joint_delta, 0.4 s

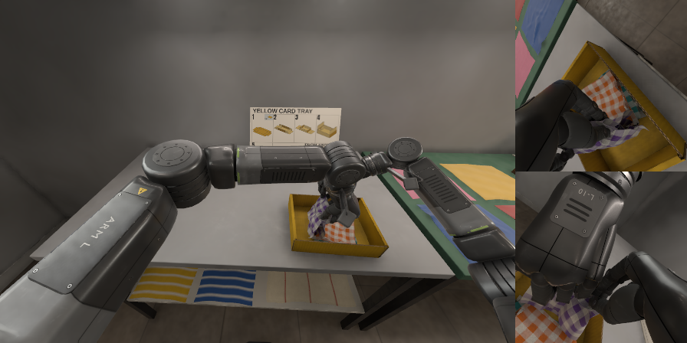R joints 61 45 -38 83 112 -83 -59, 504 -197 974, 2 34 -94, 5 94 34, 0, tips 19 40 124, 20 54 126, 8 49 126, -13 47 122, -28 49 109. L joints 100 -9 -92 75 87 -69 -14, 432 -186 948, 27 32 -91, 5 94 34, 0, tips 13 -41 125, 21 -52 126, 5 -53 127, -12 -45 121, -27 -49 109. Torso joints 261. Base. Head 2 34. Camera 116 0 1363, 79 3 -62, 4 -100 0

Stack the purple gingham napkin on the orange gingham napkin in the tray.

R491506504493502497484500t501535481i499479491m497489494r500500500l500501500 L493487496484495504498500t508458477i498524489m500513493r501502499l500500500 B500500500 E499500
